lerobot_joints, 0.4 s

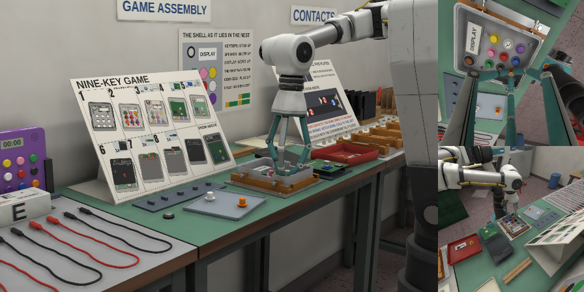R joints 106 44 -109 121 -89 72 84, 403 -87 817, 0 8 -100, -99 15 1, 8, tips 0 -10 199, 9 5 199, -9 5 200. Torso joints 267. Camera -253 887 1151, 65 -73 -22, -75 -67 1
{"j1.pos": 105.7, "j2.pos": 44.3, "j3.pos": -108.7, "j4.pos": 120.9, "j5.pos": -89.4, "j6.pos": 72.1, "j7.pos": 84.2, "grip.pos": 5, "thumb_x.pos": 0.0, "thumb_y.pos": -10.4, "thumb_z.pos": 199.0, "index_x.pos": 9.4, "index_y.pos": 5.4, "index_z.pos": 199.1, "middle_x.pos": -9.0, "middle_y.pos": 5.4, "middle_z.pos": 199.6, "t1.pos": 267.4}

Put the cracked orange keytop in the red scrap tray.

{"j1.pos": 110.3, "j2.pos": 51.9, "j3.pos": -106.3, "j4.pos": 121.8, "j5.pos": -83.8, "j6.pos": 77.1, "j7.pos": 76.9, "grip.pos": 0, "thumb_x.pos": 0.0, "thumb_y.pos": -3.9, "thumb_z.pos": 197.0, "index_x.pos": 0.6, "index_y.pos": 1.1, "index_z.pos": 196.1, "middle_x.pos": 0.1, "middle_y.pos": -0.1, "middle_z.pos": 196.2, "t1.pos": 267.1}
